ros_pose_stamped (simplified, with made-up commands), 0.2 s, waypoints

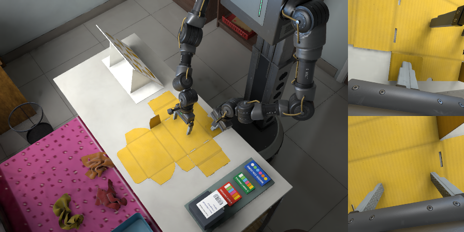R 514 22 17, 25 1 -97, 3 -100 0, 110. L 396 143 32, 31 -23 -92, -7 -97 22, 0. Base. Camera 962 822 1522, -25 -48 -84, -83 55 -7
right_pose: {position: {x: 0.5139, y: 0.0221, z: 0.0168}, orientation: {x: -0.992, y: -0.015, z: -0.127, w: 0.002}}
right_gripper: {position: 0.1097}
left_pose: {position: {x: 0.3962, y: 0.1432, z: 0.0317}, orientation: {x: 0.981, y: -0.015, z: 0.157, w: 0.116}}
left_gripper: {position: 0.0000}
base: {forward: 0.0000, left: 0.0000, turn_left: 0.000}

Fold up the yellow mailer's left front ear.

right_pose: {position: {x: 0.5128, y: 0.0205, z: 0.0099}, orientation: {x: -0.992, y: -0.015, z: -0.124, w: 0.000}}
right_gripper: {position: 0.1100}
left_pose: {position: {x: 0.3972, y: 0.1386, z: 0.0256}, orientation: {x: 0.980, y: -0.015, z: 0.156, w: 0.124}}
left_gripper: {position: 0.0004}
